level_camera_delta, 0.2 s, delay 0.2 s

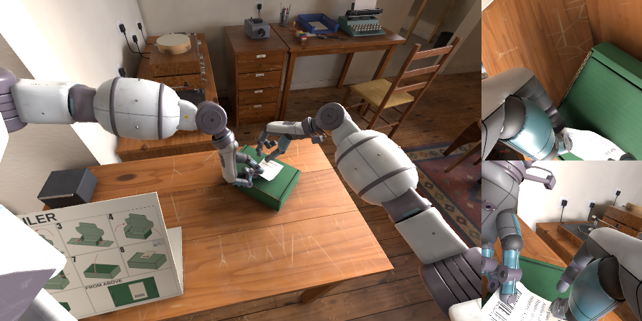R 85 555 518, -39 91 -14, -76 -23 61, 3, tips 21 42 153, 24 75 155, 9 55 93. L 55 558 432, 83 53 14, 33 -68 66, 0, tips 22 -46 153, 25 -62 154, 9 -54 85. Base. Head 29 49. Camera 1436, 0 75 66, 100 0 0

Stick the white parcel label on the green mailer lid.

R521491495500500500501t500499501i500500500m500500500 L500499499500500500501t501494498i500500500m500500500 B500500500 E499499
